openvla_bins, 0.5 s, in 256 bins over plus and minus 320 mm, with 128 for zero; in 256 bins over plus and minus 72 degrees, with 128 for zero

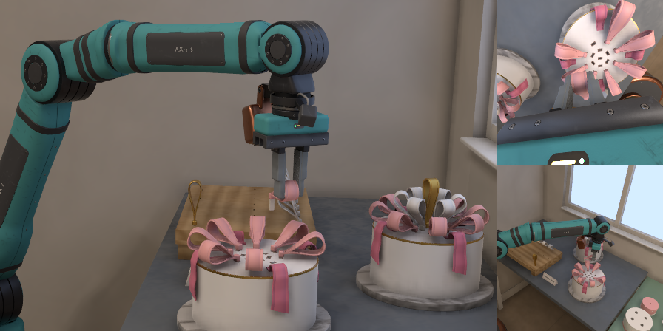R 64 38 1320, -3 98 22, -90 7 -44, 23. Base. Camera 521, 3 -98 -20

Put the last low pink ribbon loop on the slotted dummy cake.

131 136 107 128 111 125 47 128 128 128
